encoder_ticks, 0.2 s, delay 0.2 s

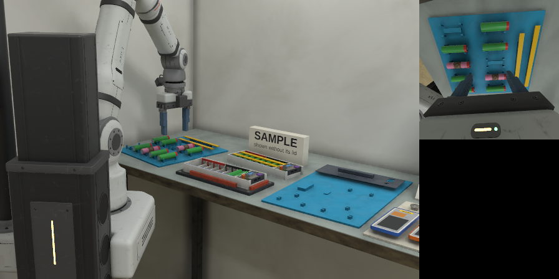R joints 15 19 113 -1 49 -63, 506 -124 896, -1 -1 -100, 74 -67 0, 77. Torso joints 400. Camera -1035 -352 1257, 97 7 -25, 8 -100 1
2222,2259,3335,2041,2602,1334,77,400

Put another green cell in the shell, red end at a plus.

2135,2342,3197,2048,2653,1440,77,400
